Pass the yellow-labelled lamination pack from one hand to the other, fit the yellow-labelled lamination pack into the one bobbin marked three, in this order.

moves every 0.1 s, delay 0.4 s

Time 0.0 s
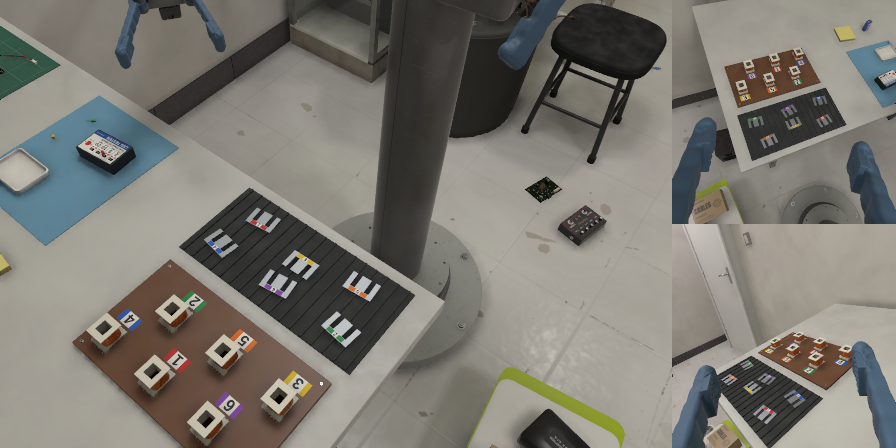C552 R443630430522513403402505479124e436619576 L536587381437573473463502593124e633591365

hold
R498502498500501500500 L500501500
R496505496499502500494 L500502499502499501493
R491511490498506501500 L499504498504497501500
R486518484496510502487 L499506497506495502490
R483525476496513502500 L499508497508494503500
R481530470496516503500e458483463 L499510496509492504500
R480534467497518503491e460494457 L498511495510492505491
R481537466500519504500e473514455 L498512495511491505500
R484538465503519503500e486531456 L498512495511491505500
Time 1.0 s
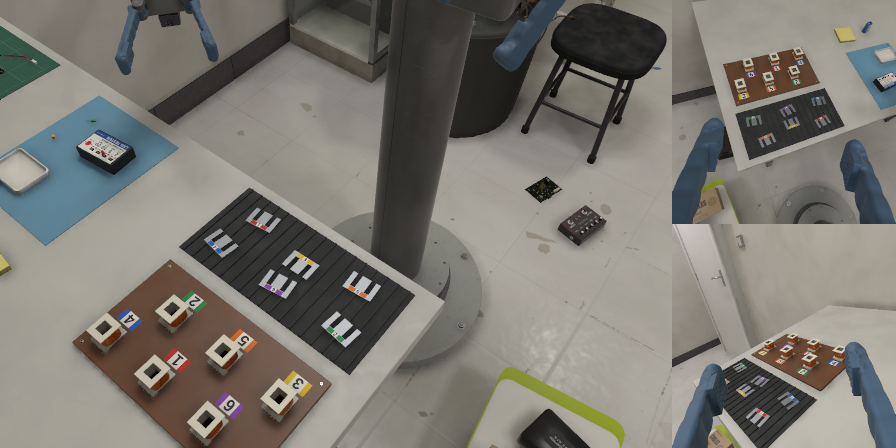C552 R441633427517512402401504484109e434619574 L535588380437574474461499592108e633592365

R492538461507518503490e493541451 L498513495512490505490
R501539456511518502500 L498513494513490505500
R511538453515517501492 L498515494514489506491
R522536452519514500500 L498515493514488506500
R530531454522511499493 L497516494515488506490
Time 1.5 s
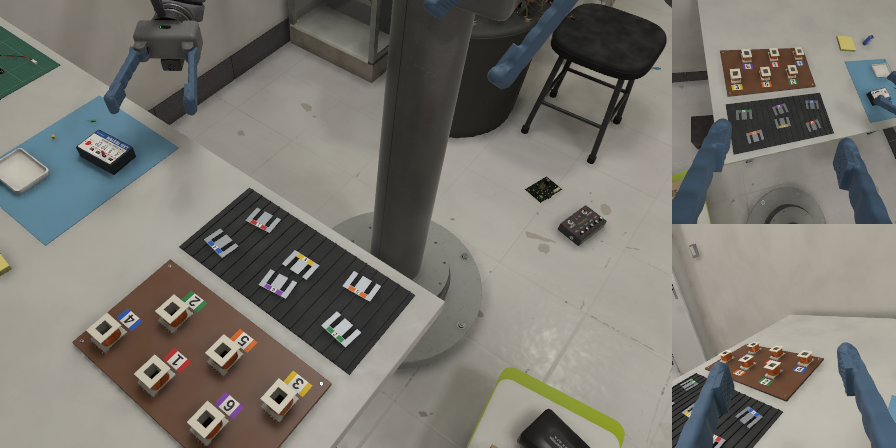C552 R434645415494507400400500506100e422622559 L535592379436573477452484586099e634599367

R537526456524509498500 L497516494515488506500
R541522459525507497494 L497516494515488506491
R544518462526506496500 L498516493515488507500
R546515465526505495495 L497516493515488507490
R548511468527504495500e519502403 L498516493515488506500
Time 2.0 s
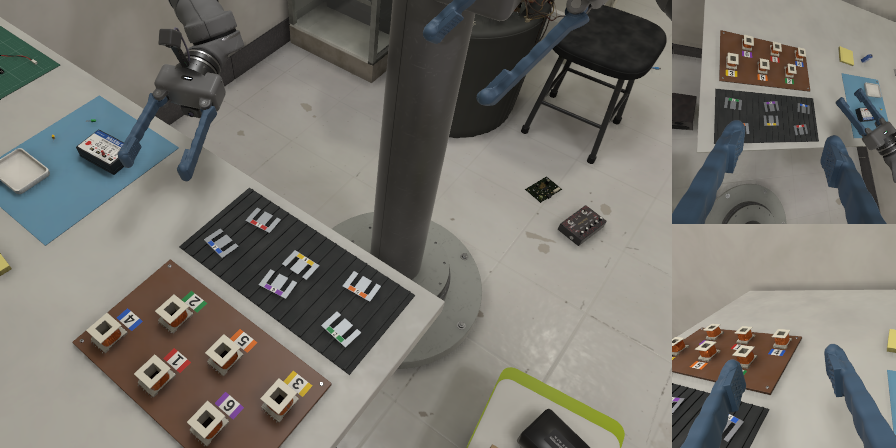C552 R437659397472524407404496528075e423641534 L534597376434572481441465573070e636607370

R549509470527503494495e520492403 L498516493515488506491
R549507472527502494500e523484406 L497516493515488506500
R549505474526502494496e532485413 L497516493515488506491
R549504476526502494500e541487421 L497515494514488506500e496528514
R547502478524502494500e546489431 L498514494513488506494e495527513
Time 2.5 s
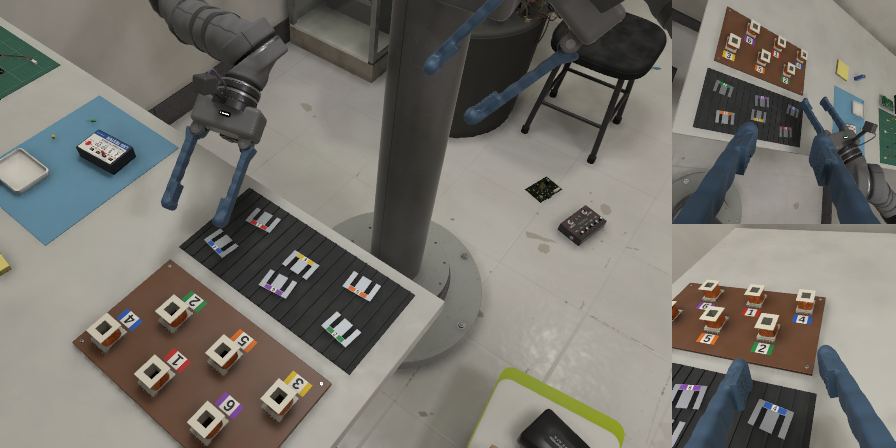C552 R453666381467554423406491534064e429650499 L533604374430570485435447554051e637617374

R542501481521502494500e544489442 L498512495511490505500
R535501485517501495497e538490456 L499510496509492504500
R525500490513501496500e529492470 L499507497507494503500
R516500494508500497500 L499505498
R509500497
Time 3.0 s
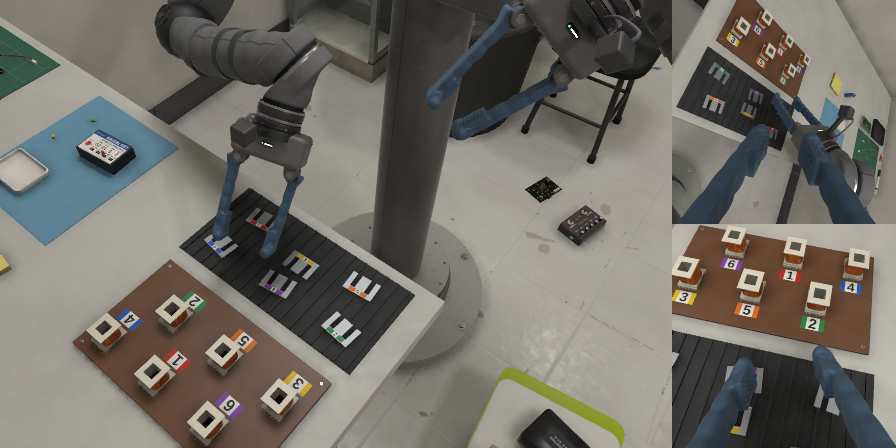C552 R471669371470579447407487533055e441646466 L532610371427567488433433531028e636627379

L500501499501499500497
L500500500
L500500500
hold
hold
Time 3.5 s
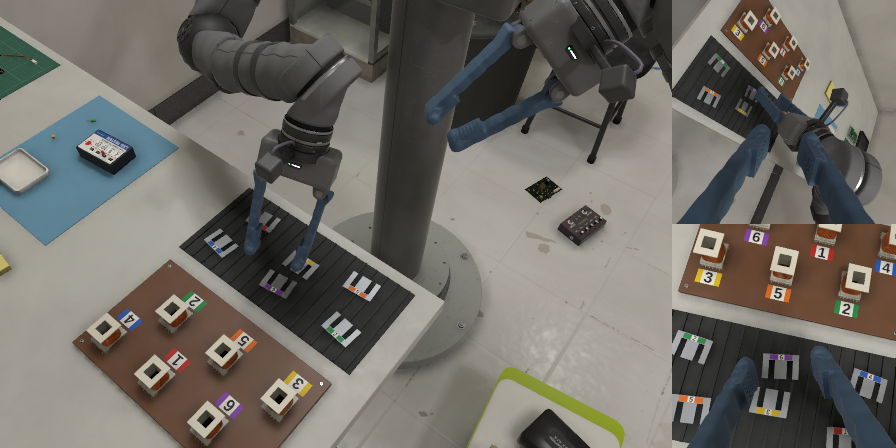C552 R481669366474589462406486532052e452643453 L531613370425566488433428519028e635633382

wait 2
R500509500500502500500e509509503
R500519500500504500500e518517507
R501531501500507500500e524524511
R500537501500508501500
R500535501
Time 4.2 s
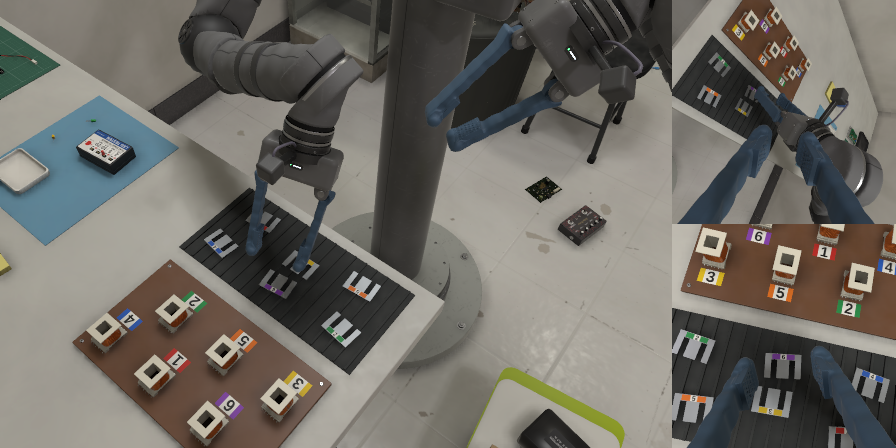C552 R482669366475589462406487531052e452643453 L531613370426566488433428518025e635632382

R501529501
R502519503500502500500
R503512505
R505506506
R506503508
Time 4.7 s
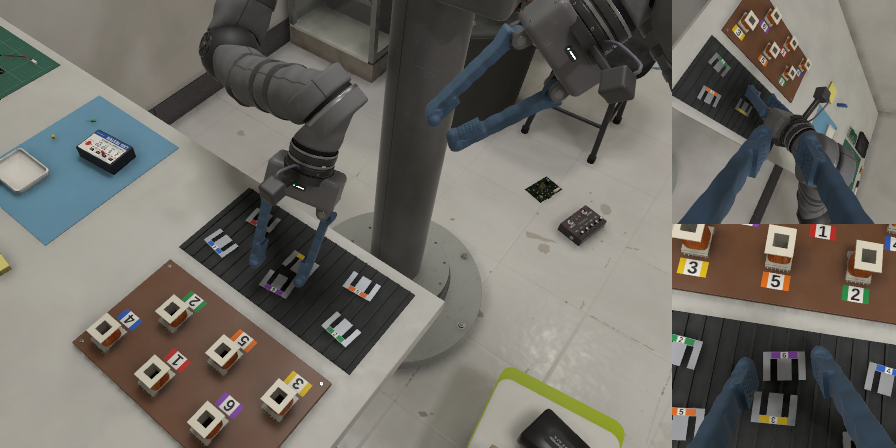C552 R482679366472589465409486538052e460650456 L531613370426566488433428518025e635632382

R506500507
R504498505
R502492503
R502483502499500498500
R507474507497500495500
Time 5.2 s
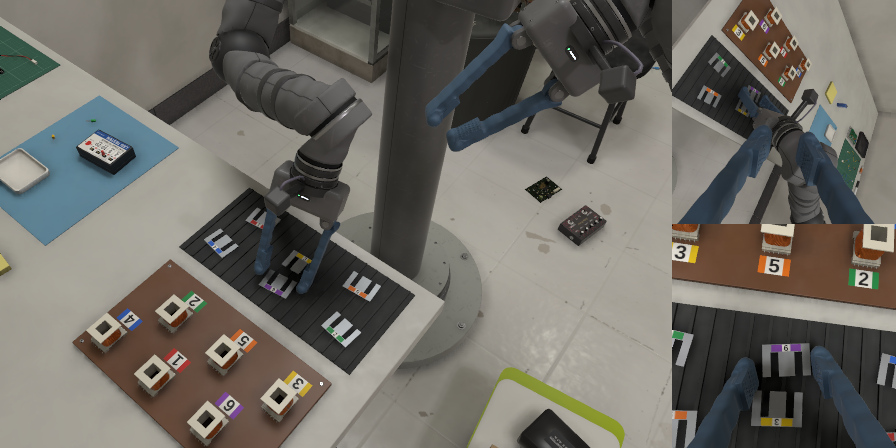C552 R483684368471589465409486540052e462653459 L531613370426566488433428518025e635632382

R512468513496500492500e486495502
R514468516495500491500e486496503
R514472515496500491500
R510481511
R505490506499500496500
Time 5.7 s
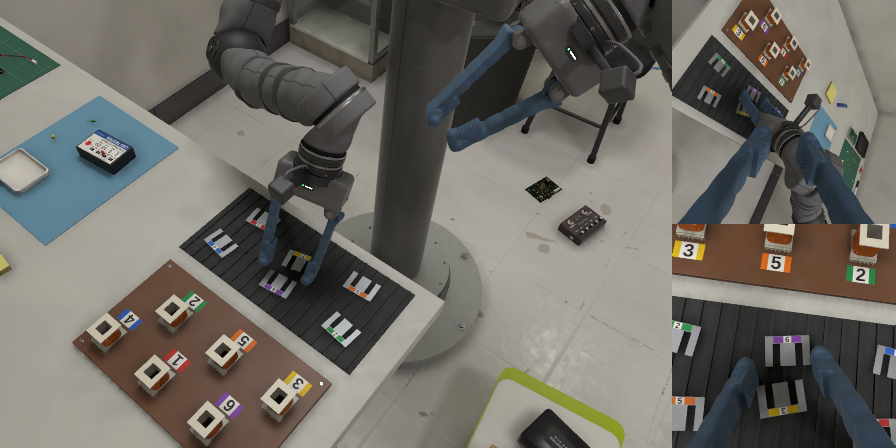C552 R485680369473589464409488540052e461652459 L531613370426566488433428518025e635632382

hold
hold
hold
R500505500
R499512499
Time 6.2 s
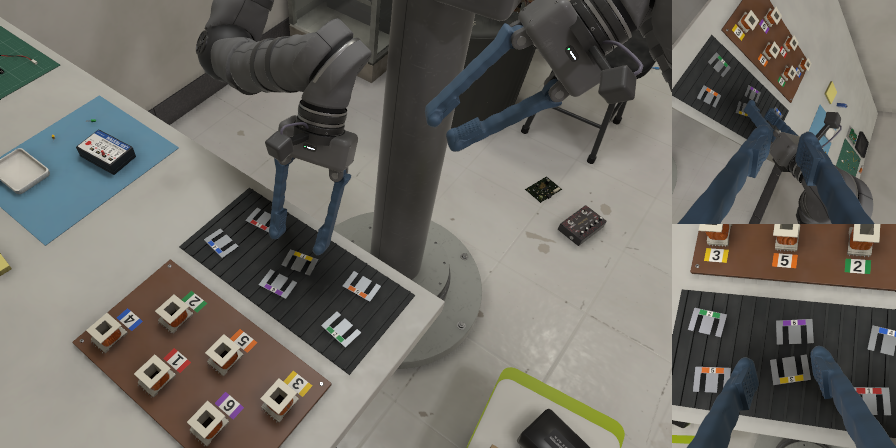C552 R489670374482589459408500540052e457651460 L531613370426566488433428518025e635633382

R498522498
R497530498
R497532498
R498531499
R499525499
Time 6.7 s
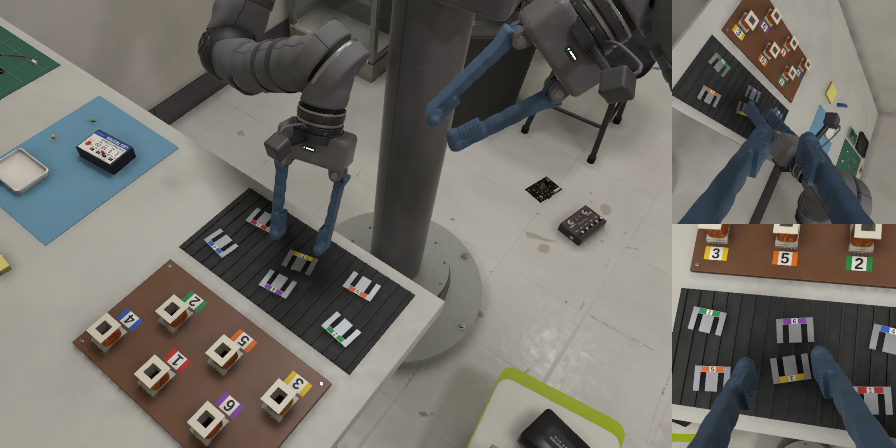C552 R489672374482590459408500540052e458652461 L531613370426566488433428518025e635632382

R500521500
R500515500e504506507
R500510500
R500507500
R500507500500500500495
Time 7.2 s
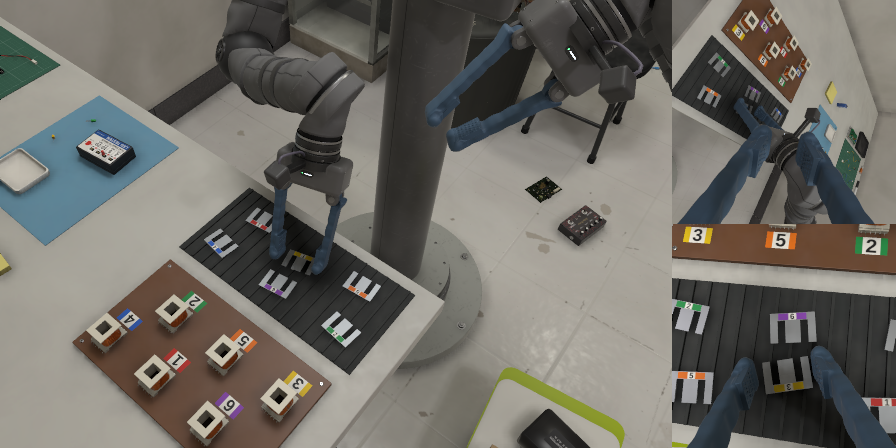C552 R488683374482590460408500540052e463659467 L531613370426566488433428518025e635632382

hold
hold
hold
hold
hold
R500507500501500499495
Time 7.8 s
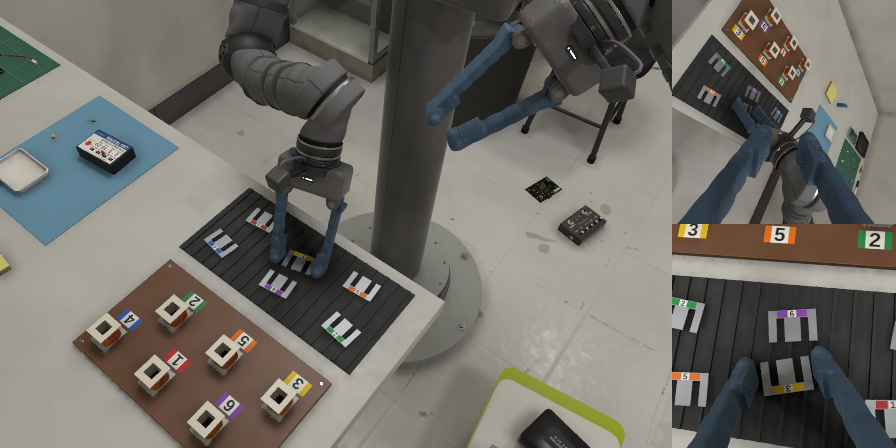C552 R488685374482589459409500540052e464660468 L531613370426566488433428518025e635632382

hold
hold
hold
R500506500500500500500
R500505500
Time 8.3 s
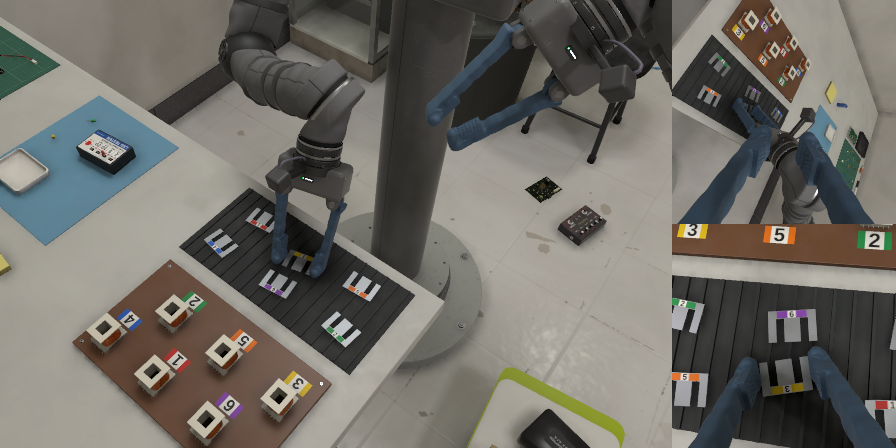C552 R488685374482589459409500540047e464660468 L531613370426566488433428518025e635632382

R500503500
R500502500
hold
R500501500
hold
R500500500
R500499500
R500498500
R500495500
R500487500
R500480500
R500474500
R500473500
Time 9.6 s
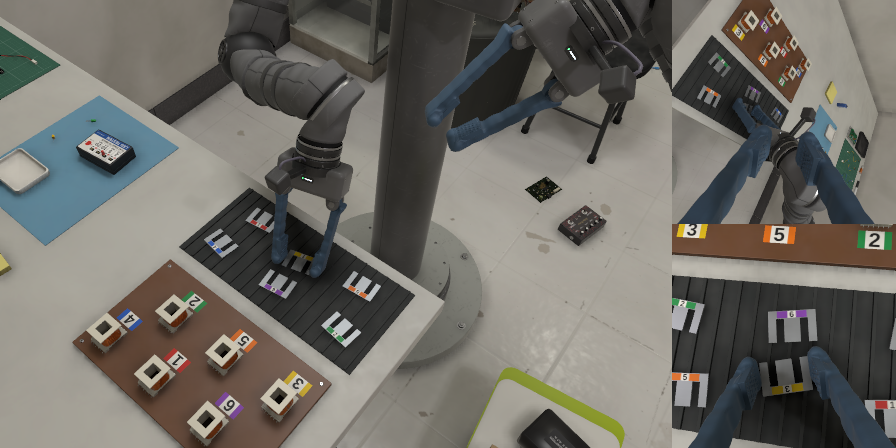C552 R488685374482590459409500541046e464660468 L531613370426566488433428518025e635632382

R500480500
hold
hold
hold
hold
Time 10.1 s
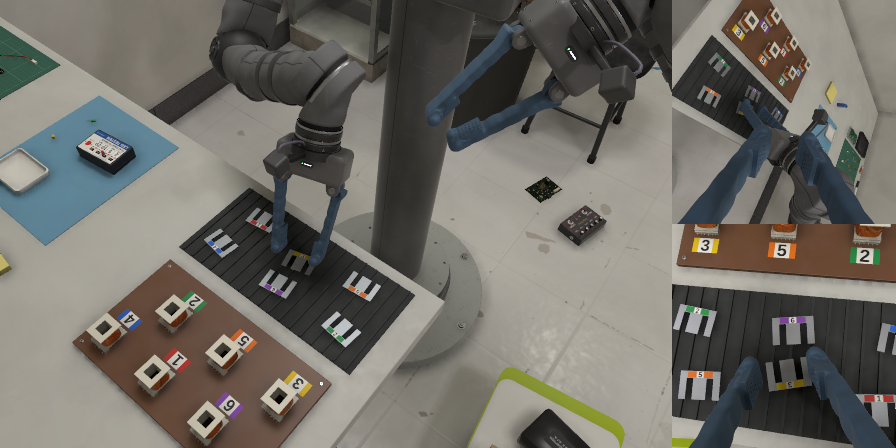C552 R488677374482589459409500540044e461657464 L531613370426566488433428518025e635632382

R500500500500500500508
hold
hold
hold
R500502500
R500507500
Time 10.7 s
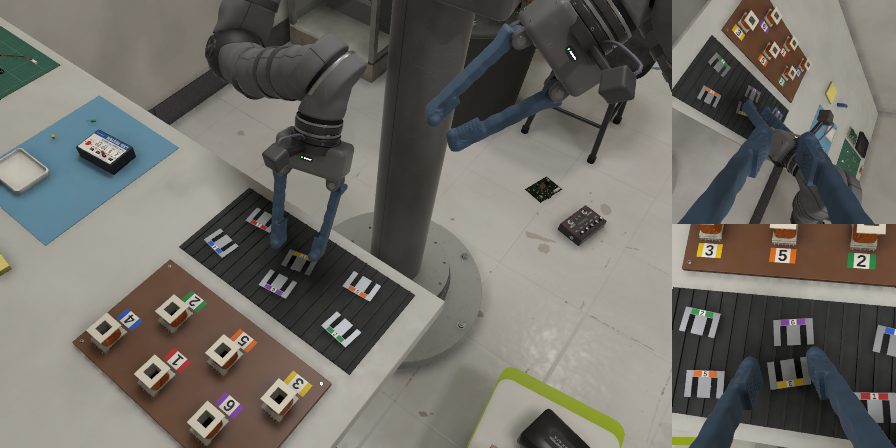C552 R488675374482590459409500540044e460655463 L531613370426566488433428518025e635632382

R500514500
R500521500
R499525500
R500525500
R500521500
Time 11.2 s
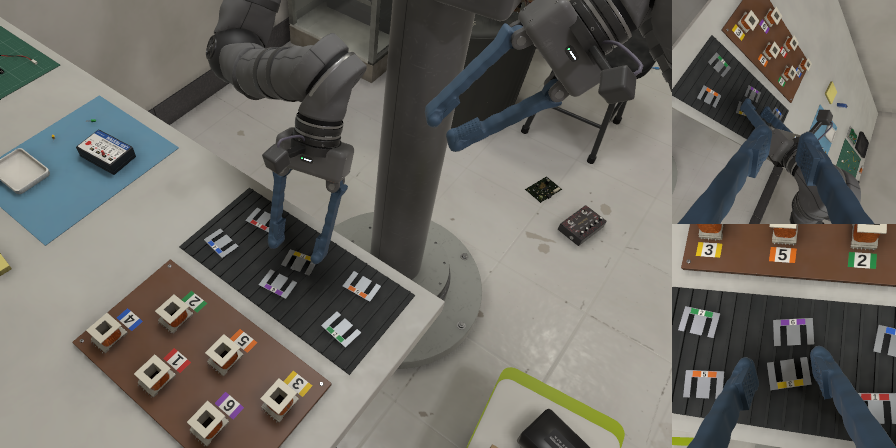C552 R488676374482590459409500540052e460655463 L531613370426566488433428518025e635632382

R500516500
R500510500
hold
R500507500501500500496
hold
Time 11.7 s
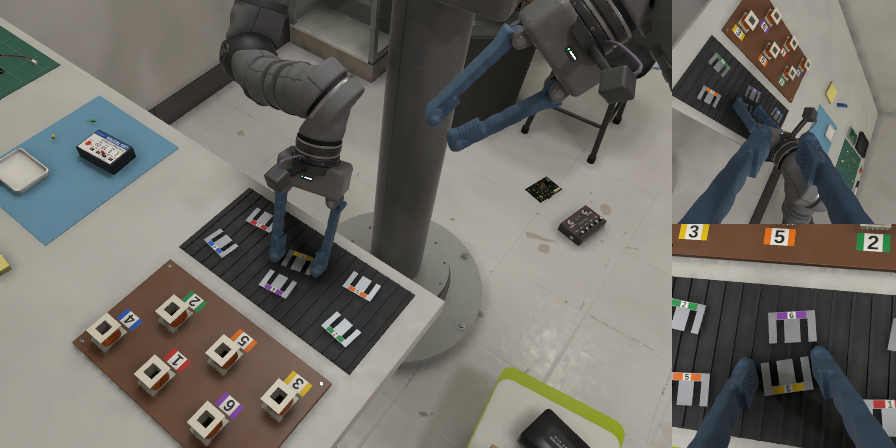C552 R488685374482590459409500540052e465660468 L531613370426566488433428518025e635632382

hold
hold
R500507500500500500493
hold
R499507501
hold
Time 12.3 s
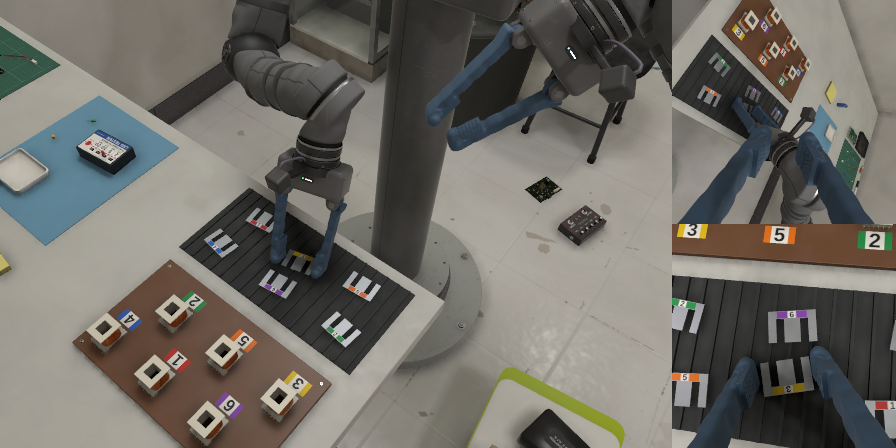C552 R488685374482590459409500540050e465661468 L531613370426566488433428518025e635632382

hold
R499505501501500500508
R499504500
R500503500
R500502500
hold
R500501500
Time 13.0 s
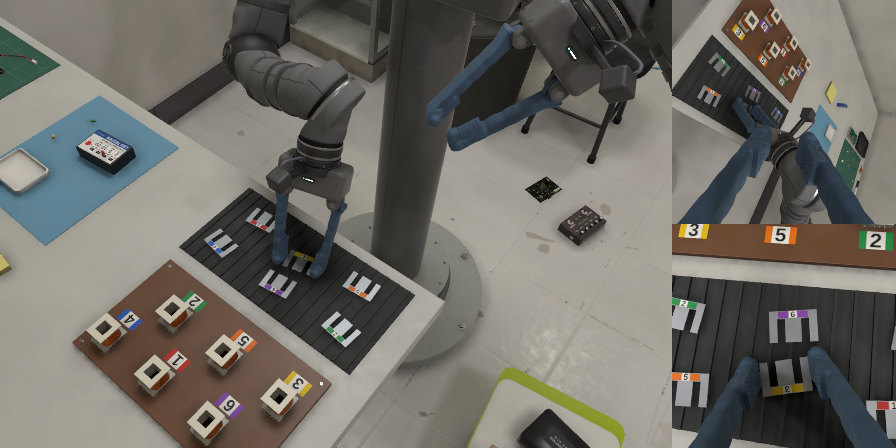C552 R488685374482589459408500540046e466661469 L531613370426566488433428518025e635632382

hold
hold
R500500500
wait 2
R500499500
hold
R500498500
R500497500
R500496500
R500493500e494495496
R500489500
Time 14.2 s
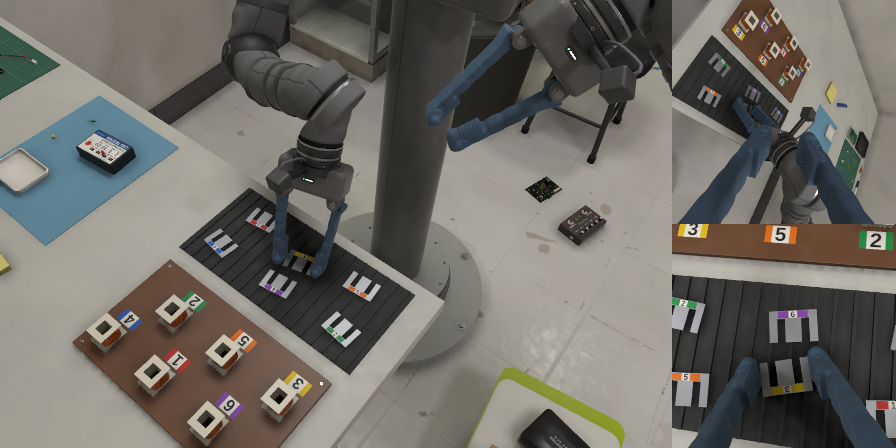C552 R488685374482590460408500540047e466660468 L531613370426566488433428518025e635632382

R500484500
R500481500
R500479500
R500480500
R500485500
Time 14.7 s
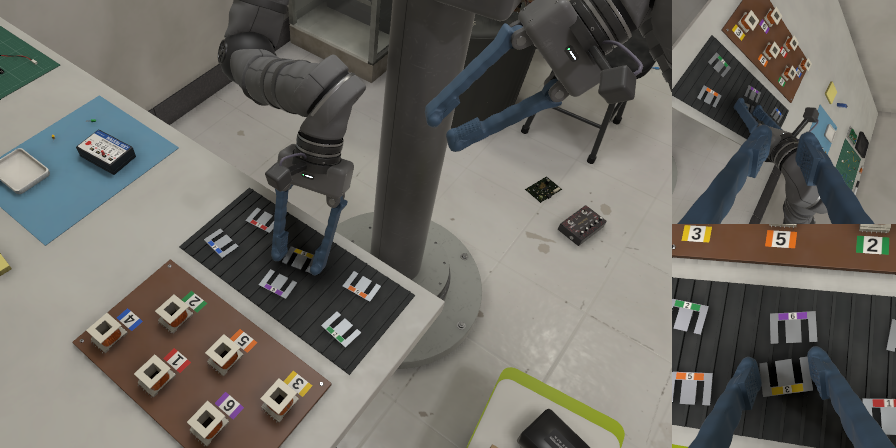C552 R488683374482590459409500540047e464659467 L531613370426566488433428518025e635632382

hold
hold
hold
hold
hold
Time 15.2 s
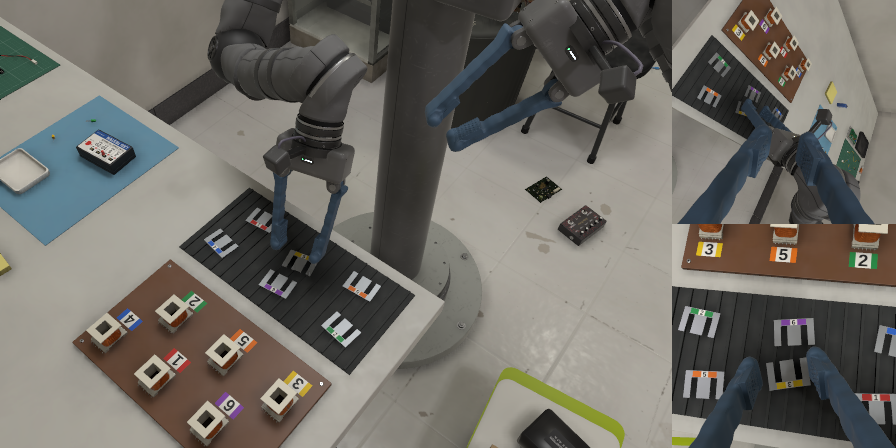C552 R488675374482590459408500540045e461656463 L531613370426566488433428518025e635632382

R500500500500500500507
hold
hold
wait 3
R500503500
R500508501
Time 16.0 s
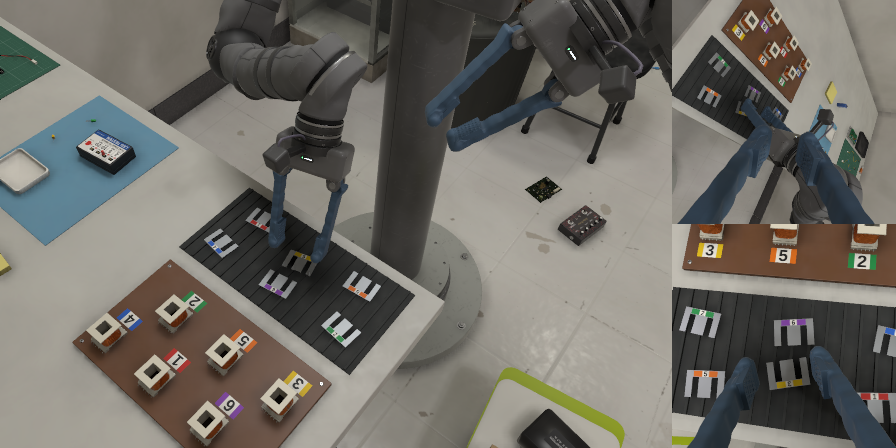C552 R488675374482590459408500540052e460655463 L531613370426566488433428518025e635632382

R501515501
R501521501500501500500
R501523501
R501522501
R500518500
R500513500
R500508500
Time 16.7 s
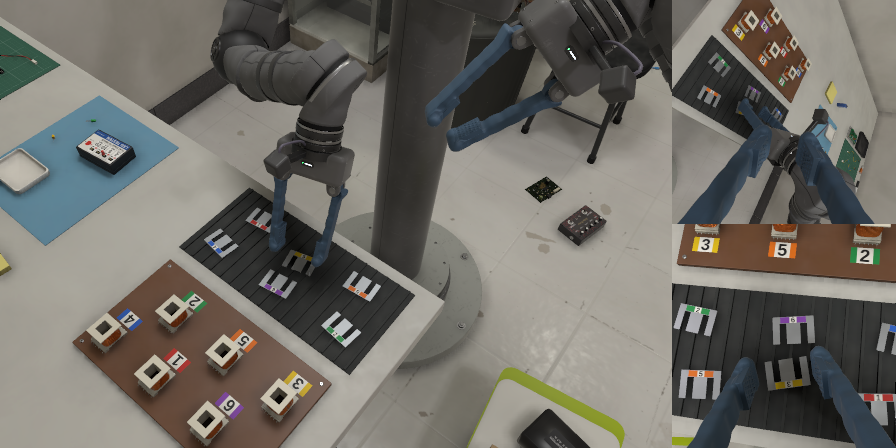C552 R488678374482590460409500540052e462657465 L531613370426566488433428518025e635632382

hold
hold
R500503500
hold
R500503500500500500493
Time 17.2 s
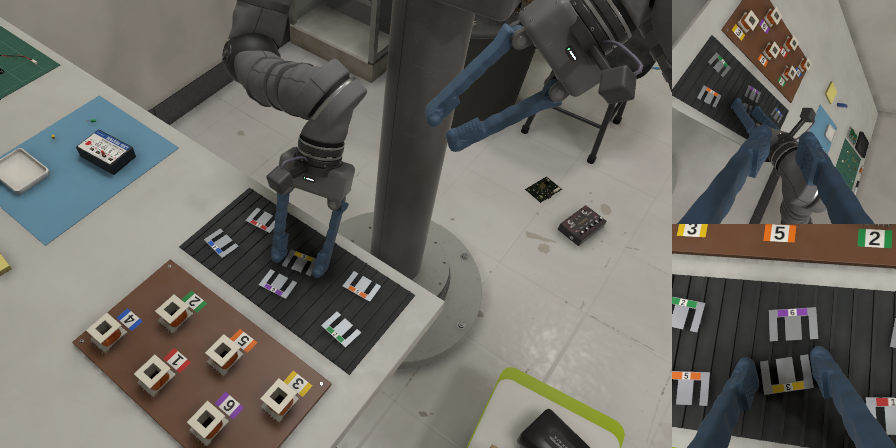C552 R489685374482590460409500541051e466661468 L531613370426566488433428518025e635632382

hold
hold
hold
hold
hold
R501503501
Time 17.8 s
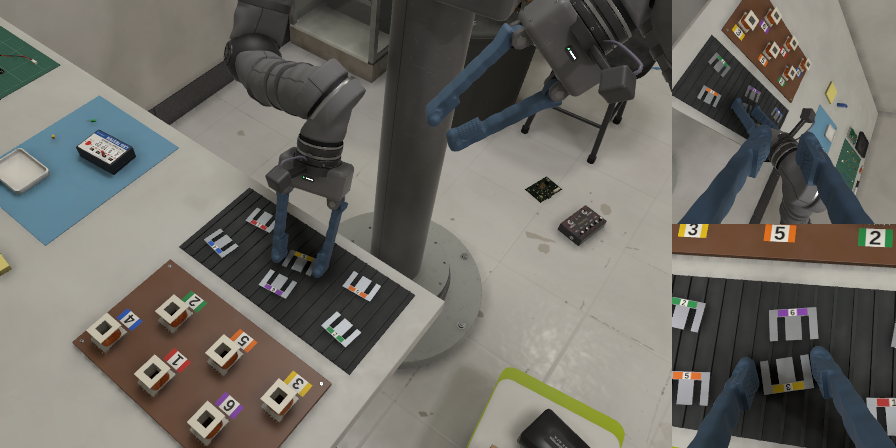C552 R489685374482589459409501541051e466661469 L531613370426566488433428518025e635632382

R502503503500502500500
R505502506500504500500
R508502511501506500500
R511503514501508500500e500500500
R512503517501509500500
R513503518501510499500
R513503518501511499500
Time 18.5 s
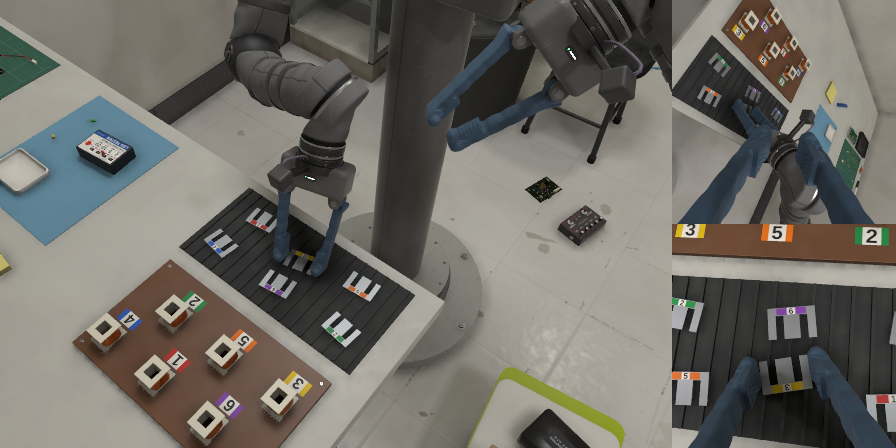C552 R489685375480589459410500543047e466661469 L531613370426566488433428518025e635632382

R513503518501511499500
R513503518501511499500
R511503516501509499500
R510503513501507499500
R507503509501505500500
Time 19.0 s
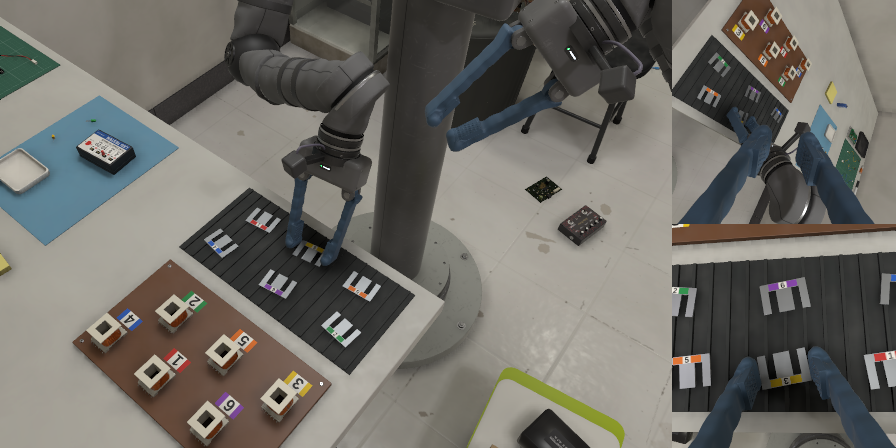C552 R493685381476589462416500554047e467661469 L531613370426566488433428518025e635632382

hold
R503503504501502499506
R502503503
hold
hold
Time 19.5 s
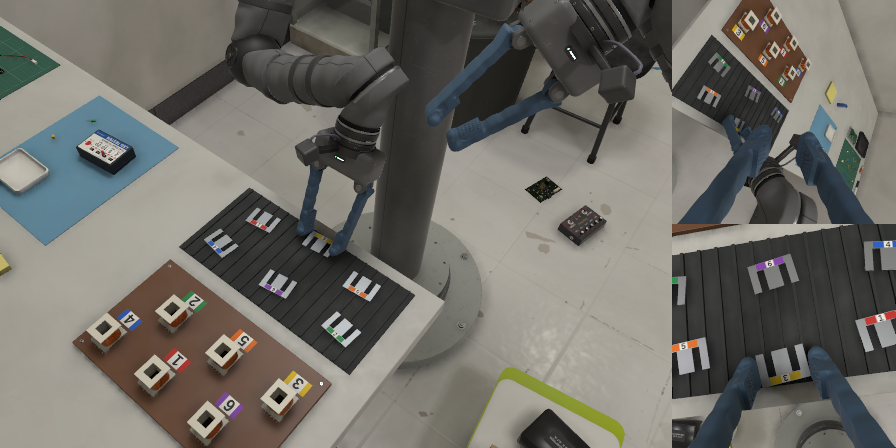C552 R497685385472589465422500562047e467661468 L531613370426566488433428518025e635632382

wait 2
R502502502
R503501503
R504500504
R505499505
R505498505
hold
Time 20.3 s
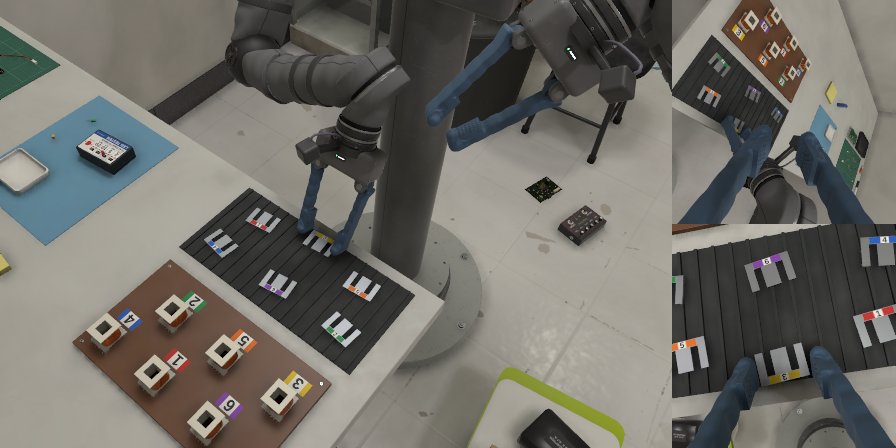C552 R497685386472589465423500563051e467661467 L531613370426566488433428518025e635632382

hold
hold
hold
R499498500
R499496499
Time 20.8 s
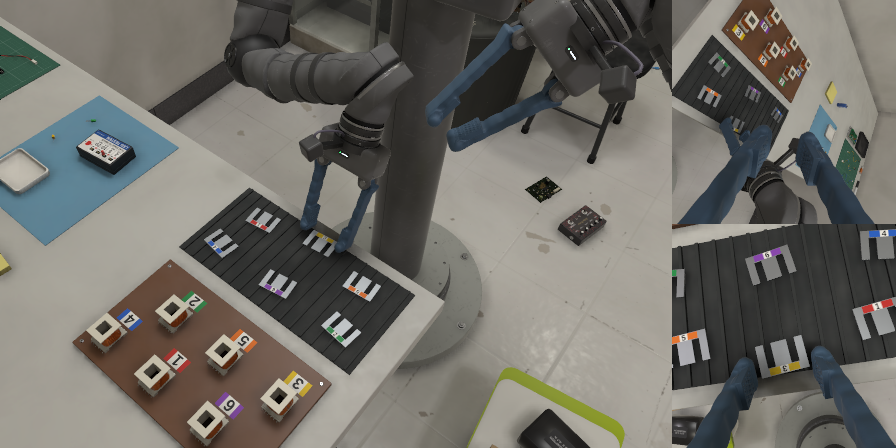C552 R498685387472590466423500563053e467660467 L531613370426566488433428518025e635632382

R498493498
R496492495500500500495
R492494490
R488497485500500500479
R485500480e503498496
R484502479500500500471
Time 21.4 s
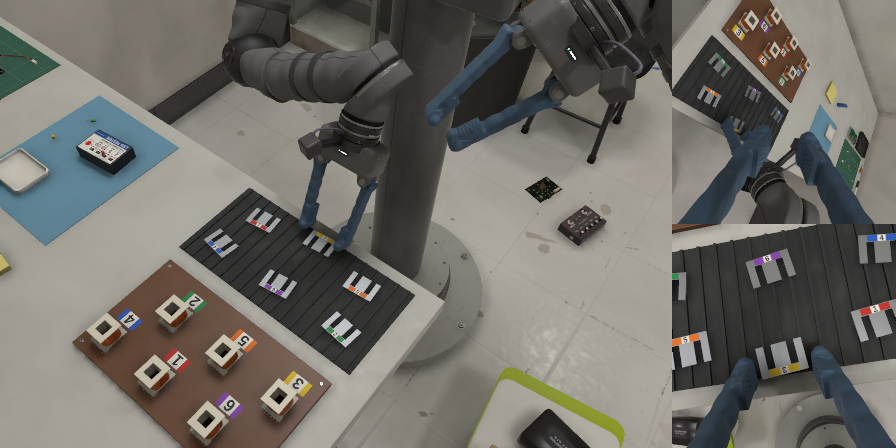C552 R498683387472590466423500563053e466660466 L531613370426566488433428518025e635632382

R485502481
R488502485
R492501490
hold
R499500498500500500500
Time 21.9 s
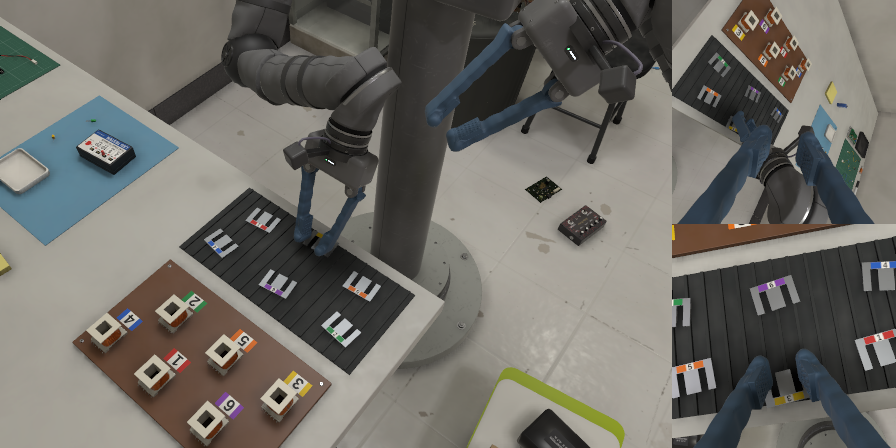C552 R493683380472590466423500563024e466658464 L531613370426566488433428518025e635632382

R500500500500500500486
R500500500
hold
hold
hold
hold
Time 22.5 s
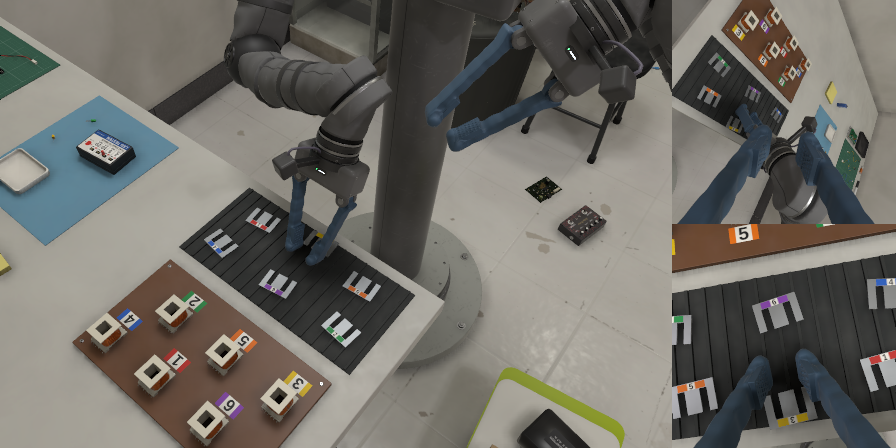C552 R490683377472590466423500563024e467658464 L531613370426566488433428518025e635632382

R500501500
R500504500
R500507500
R501508501
R502508503
R504505504
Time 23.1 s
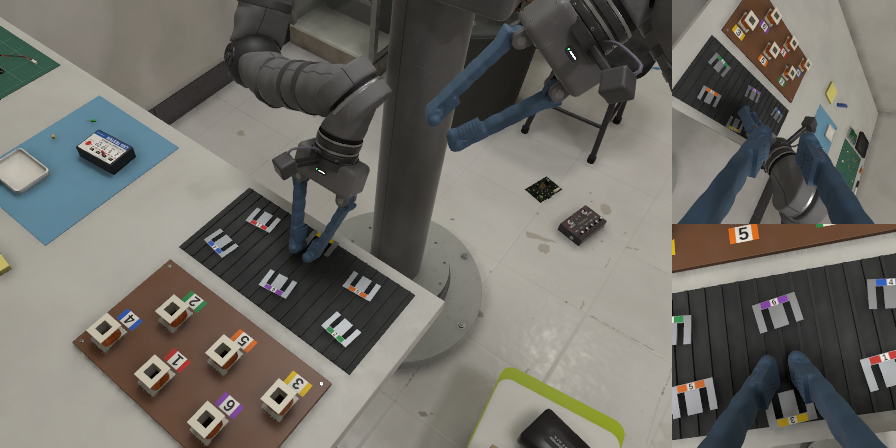C552 R490683377472590466423500563010e467658464 L531613370426566488433428518025e635632382

R505503506
R506501507
R506501508
R505501506
R504500504
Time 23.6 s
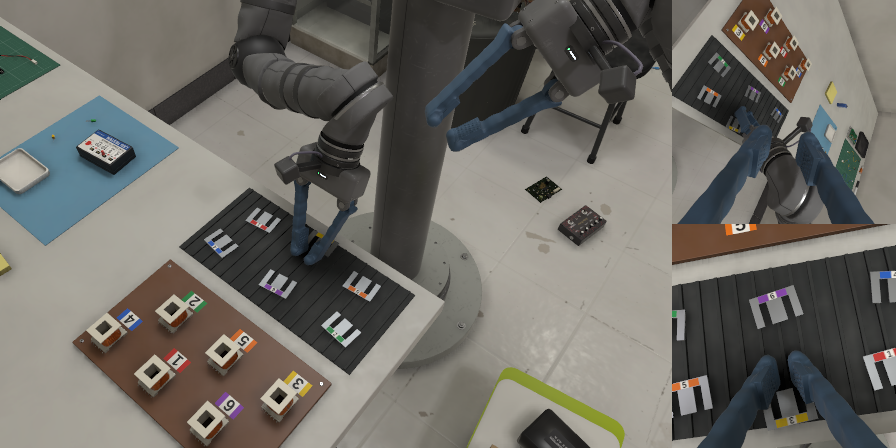C552 R491686378472590466423500563010e469660465 L531613370426566488433428518025e635632382

R502495503
R503490503500500500517
R507488508
R512490514500500500540e489493494
R515493517500500500538
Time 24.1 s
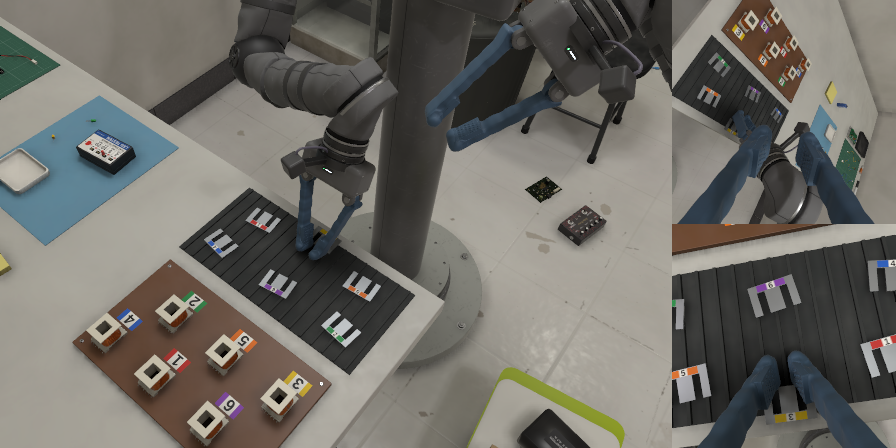C552 R493686380472590466423500563010e469661466 L531613370426566488433428518025e635632382

R515496517
R511499513
R506500507
hold
hold
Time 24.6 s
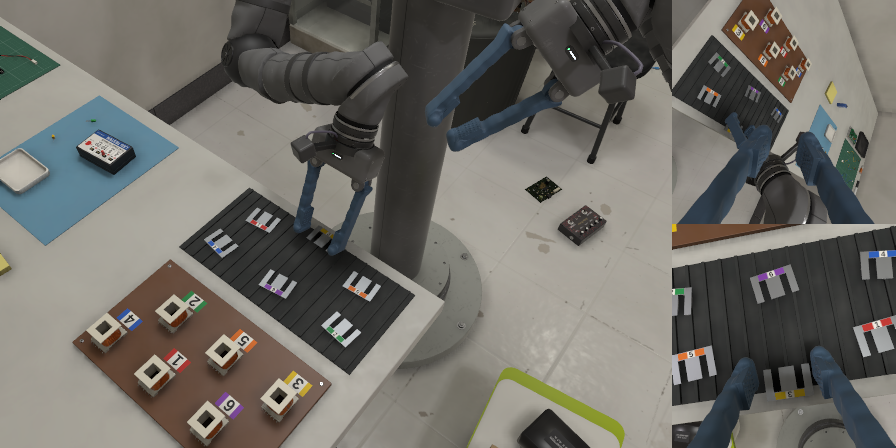C552 R496682384472590466423500563052e466659465 L531613370426566488433428518025e635632382

hold
R500502500
R500505500
R500509501
R500512501
R499512500
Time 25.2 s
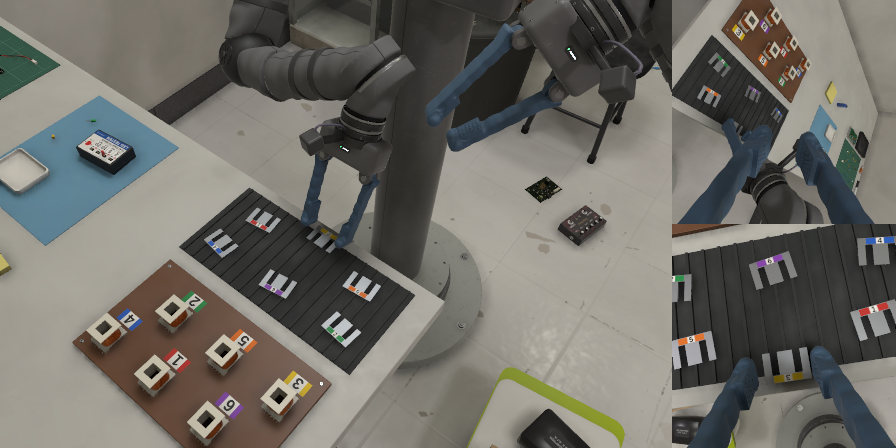C552 R499682387472590466423500563052e465658465 L531613370426566488433428518025e635632382

R500510500
hold
hold
R499505500501500500497
hold
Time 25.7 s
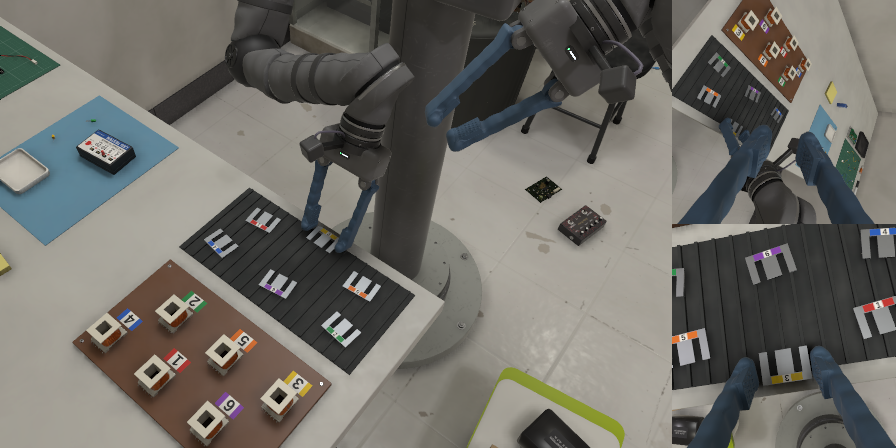C552 R499685387472590466423500563051e467660467 L531613370426566488433428518025e635632382

R499505500501500501494
hold
hold
hold
R499504500501500500500
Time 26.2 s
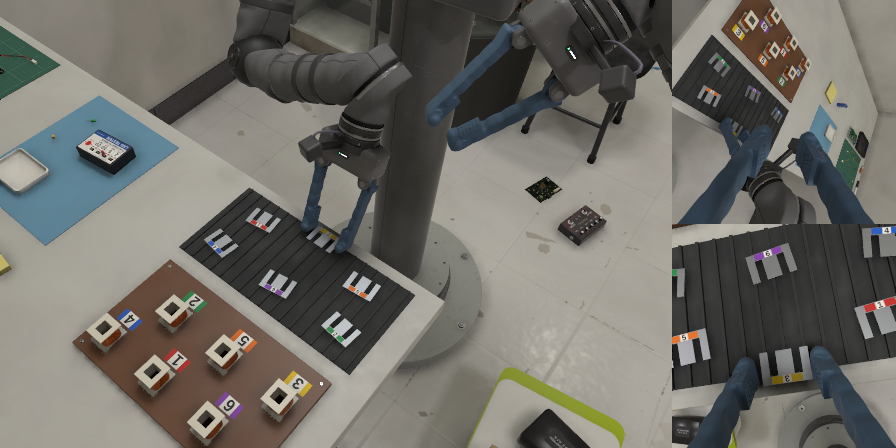C552 R499685387473590465423502563051e468661468 L531613370426566488433428518025e635632382

hold
hold
hold
R499503500
R500502500
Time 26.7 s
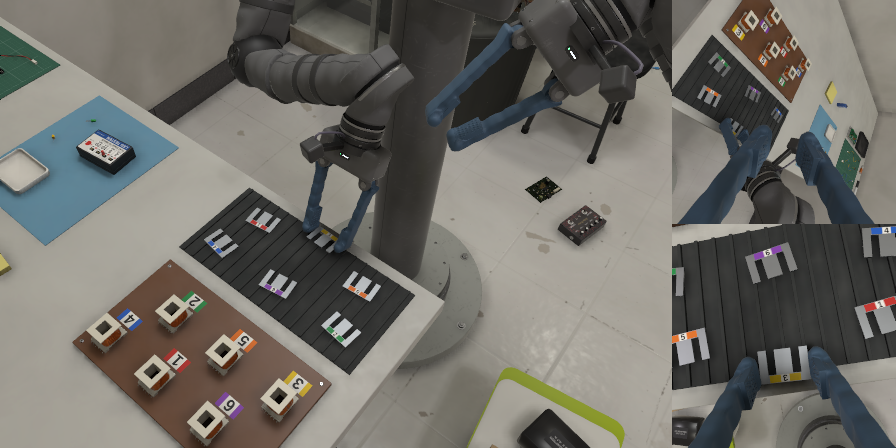C552 R499686387472590466423501563047e468661468 L531613370426566488433428518025e635632382

hold
R500501500
hold
R500500500
hold
R500499500
hold
R500498500
R500497500
R500496500
R500493500
R500489500
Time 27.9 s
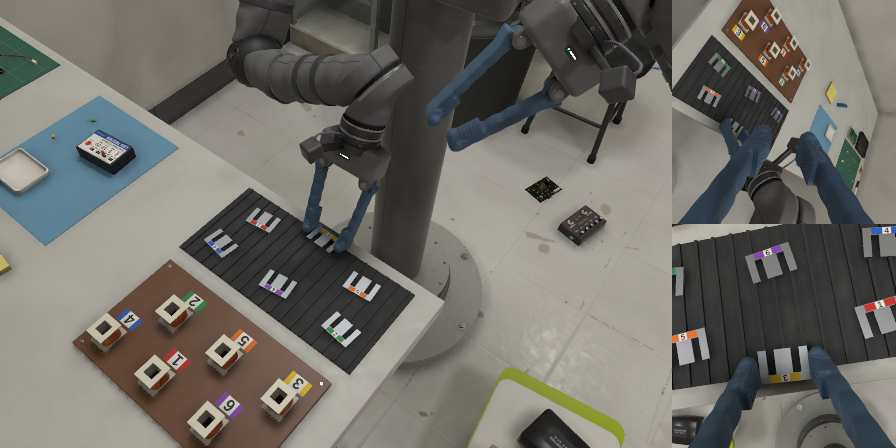C552 R499685387473590466423500563047e468661467 L531613370426566488433428518025e635632382

R500484500
R500481500
R500479500
R500479500
R500484500
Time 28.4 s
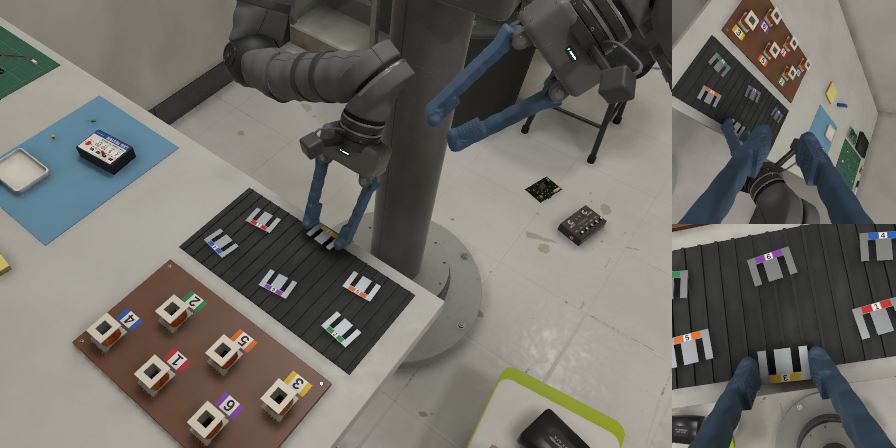C552 R499683387472590466423500563047e467660466 L531613370426566488433428518025e635632382

R500491500
hold
hold
hold
R499498499500501499500 L497502500
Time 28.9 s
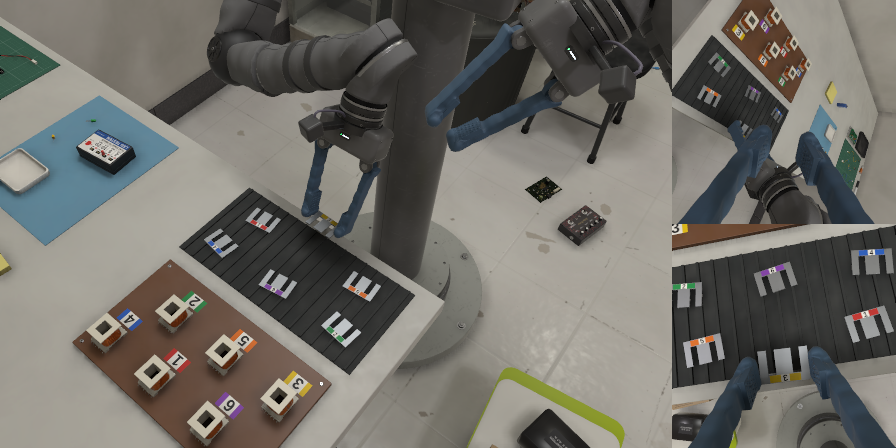C552 R499676387472590466423500563047e461654460 L531613370426566488433428518025e635632382

R498495497500502497500 L494504499
R496490493501504494500 L488507499499499500500
R494486490501506490500 L482511498498498500500
R492480486502509486500 L475516498498498500500
R490476483502511483500 L469520497497498501500
R489474480502513481500 L464522497497497501500
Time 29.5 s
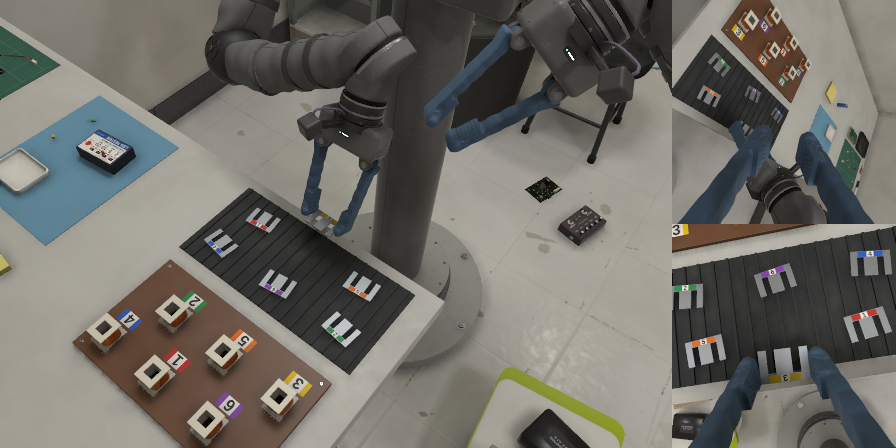C552 R498675387473590466423501564047e460653459 L530613370426566488433428518025e634633382

R488473479502514480500 L461524497497497501500
R488474479501514479500 L460524497496497501500
R487475478501514479500 L460525497496497501500e474512498
R488476478501514478500 L461524496496497501500e478508497
R487477478502515479500 L463524495497497501500e482503495
